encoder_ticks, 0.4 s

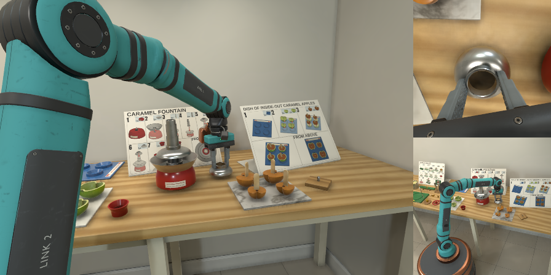R joints 1 13 98 0 69 -51, 772 -17 50, 0 0 -100, -77 64 0, 47. Base. Camera 34 -339 337, 87 44 -21, 44 -89 -6
2063,2197,3159,2046,2833,1464,47,0,0,2048

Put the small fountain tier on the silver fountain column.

2064,2177,3077,2046,2935,1463,37,0,0,2048
